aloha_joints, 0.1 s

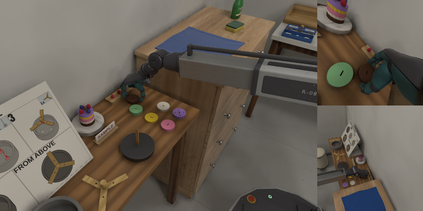R joints 10 81 234 9 -45 -16, 854 -111 824, 0 0 -100, 100 1 0, 64, tips 15 7 122, 24 88 123, 6 85 123, -9 31 78, -18 32 70. Torso joints 635. Base. Camera 486 648 1495, 23 -72 -65, -94 -33 3
[0.182, 1.415, 0.234, 0.164, -0.787, -0.274, 0.69, 0.015, 0.007, 0.122, 0.024, 0.088, 0.123, 0.006, 0.085, 0.123, -0.009, 0.031, 0.078, -0.018, 0.032, 0.070, 0.635, 0.000, 0.000, 0.000]

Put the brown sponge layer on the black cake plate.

[0.183, 1.400, 0.236, 0.173, -0.774, -0.285, 0.71, 0.015, 0.006, 0.122, 0.023, 0.088, 0.123, 0.007, 0.088, 0.123, -0.009, 0.031, 0.078, -0.018, 0.032, 0.071, 0.635, 0.000, 0.000, 0.000]
